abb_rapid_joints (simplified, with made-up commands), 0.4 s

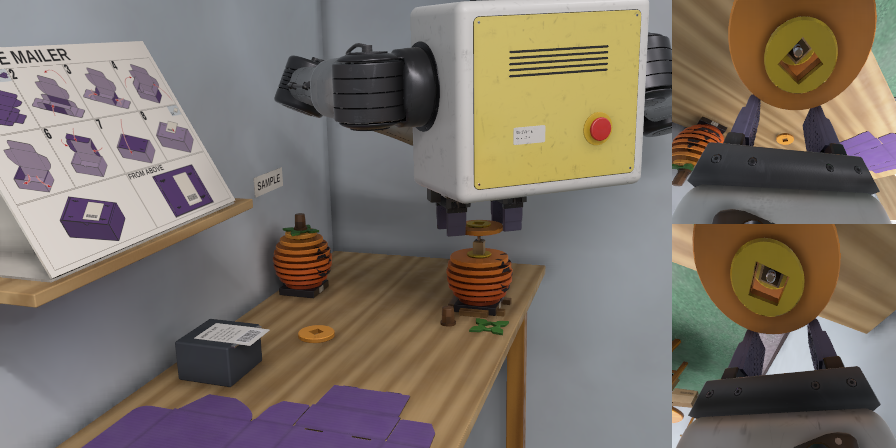R joints 69 48 -93 125 68 -84 -4, 384 -185 186, 0 -1 -100, 99 -13 0, 54. L joints 90 4 -115 102 85 -67 2, 400 -64 187, 0 1 -100, -99 12 0, 54. Torso joints 431. Base. Camera -1031 609 592, 93 -27 -24, -29 -95 -5
T_ROB_R: MoveAbsJ [69.0,48.4,-92.9,125.4,67.8,-83.8,-4.0], v10, fine, tool0;
T_ROB_R: g_MoveTo 54.3;
T_ROB_L: MoveAbsJ [89.9,3.8,-114.7,101.7,84.7,-66.7,2.2], v10, fine, tool0;
T_ROB_L: g_MoveTo 54.5;
Set_torso [430.8];
Set_base [0.0,0.0,0.0];

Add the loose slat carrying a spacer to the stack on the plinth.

T_ROB_R: MoveAbsJ [67.4,47.7,-93.7,124.2,65.7,-82.1,-5.1], v30, fine, tool0;
T_ROB_R: g_MoveTo 53.6;
T_ROB_L: MoveAbsJ [88.1,3.3,-115.3,100.9,82.7,-65.2,3.3], v30, fine, tool0;
T_ROB_L: g_MoveTo 53.8;
Set_base [0.1,0.0,0.0];
